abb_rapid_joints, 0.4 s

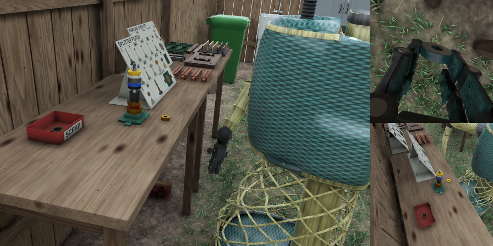R joints 61 65 53 105 -143 -27 38, 438 -410 282, 14 15 -98, 60 -80 -3, 36. Torso joints 496. Base. Camera -53 1209 1304, 36 -84 -40, -91 -42 6
MoveAbsJ [60.9,65.3,53.5,104.8,-142.7,-26.7,37.5], vmax, fine, tool0;
g_MoveTo 36.3;
Set_torso [495.5];
Set_base [0.0,0.0,0.0];

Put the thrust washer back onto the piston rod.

MoveAbsJ [76.0,72.0,41.5,117.4,-136.3,-32.6,9.4], vmax, fine, tool0;
g_MoveTo 27.6;
Set_base [0.1,0.0,0.0];
